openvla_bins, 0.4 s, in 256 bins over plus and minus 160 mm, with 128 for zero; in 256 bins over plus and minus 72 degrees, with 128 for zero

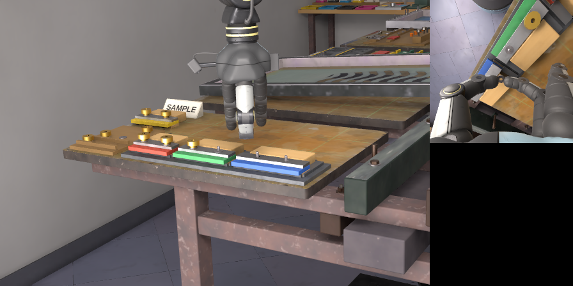R 60 -15 1348, 5 97 23, 4 -24 97, 9, tips 0 -18 158, 30 108 170, 0 15 160, -30 114 166. Base. Camera 431, -6 -96 -28

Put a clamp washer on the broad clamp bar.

142 136 122 128 131 128 0 128 128 128 128 128 128 128 128 128 128 128 128 128 128 128
